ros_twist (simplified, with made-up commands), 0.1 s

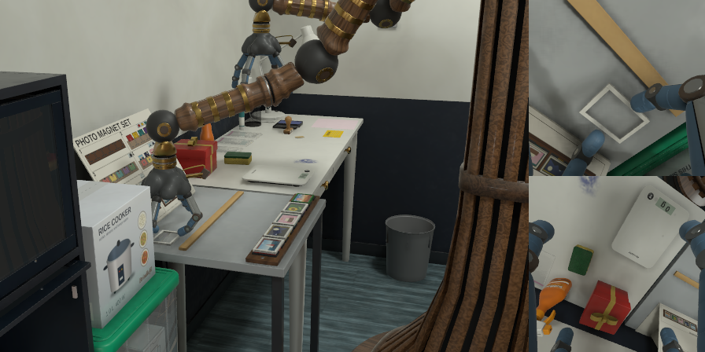R 744 -177 303, 0 0 -100, 0 100 0, 195, tips 0 -110 179, 109 0 179, 0 109 179, -109 0 179. L 631 459 18, 0 0 -100, -96 -28 0, 52, tips 0 36 167, 146 0 158, 0 -36 166, -143 2 160. Base. Camera -343 1548 631, 50 -81 -30, -85 -53 0

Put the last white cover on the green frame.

right_twist: {linear: {x: 0.000, y: 0.000, z: 0.000}, angular: {x: 0.00, y: 0.00, z: 0.00}}
right_gripper: {position: 0.195}
right_thumb: {thumb_x: 0.000, thumb_y: 0.000, thumb_z: 0.000}
right_index: {index_x: 0.000, index_y: 0.000, index_z: 0.000}
right_middle: {middle_x: 0.000, middle_y: 0.000, middle_z: 0.000}
right_ring: {ring_x: 0.000, ring_y: 0.000, ring_z: 0.000}
left_twist: {linear: {x: 0.007, y: 0.005, z: -0.001}, angular: {x: 0.00, y: 0.00, z: 0.00}}
left_gripper: {position: 0.053}
left_thumb: {thumb_x: 0.000, thumb_y: 0.000, thumb_z: 0.000}
left_index: {index_x: 0.000, index_y: 0.000, index_z: 0.000}
left_middle: {middle_x: 0.000, middle_y: 0.000, middle_z: 0.000}
left_ring: {ring_x: 0.000, ring_y: -0.010, ring_z: 0.001}
cmd_vel: {linear: {x: 0.000, y: 0.000}, angular: {z: 0.00}}
